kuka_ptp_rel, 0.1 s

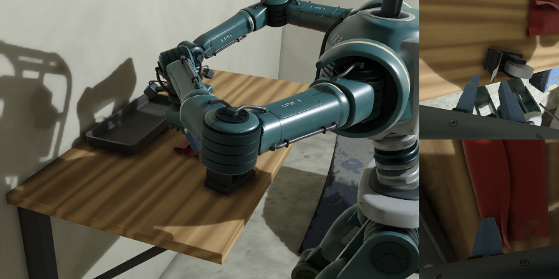R joints 94 16 -110 78 -81 72 -30, 510 -61 52, -1 0 -100, -100 1 1, 0. L joints 89 67 -85 120 109 -81 37, 365 204 161, -10 -36 -93, -25 -89 37, 32. Torso joints 419. Base. Camera -41 1168 683, 33 -83 -45, -92 -38 2

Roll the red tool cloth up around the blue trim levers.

R: PTP_REL {A1 -0.93, A2 -1.19, A3 -0.13, A4 -1.62, A5 -0.24, A6 -0.42, A7 -0.27}
